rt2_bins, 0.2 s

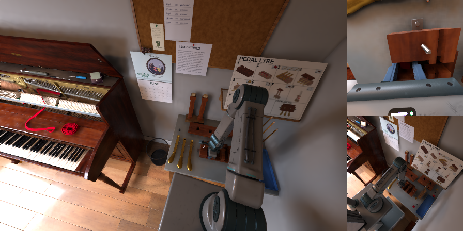R 431 24 33, 0 0 -100, 100 7 0, 32. Base. Camera -2 172 920, 62 18 -76, 28 -96 0

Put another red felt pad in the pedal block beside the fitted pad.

0 128 128 141 128 128 128 180 128 128 128
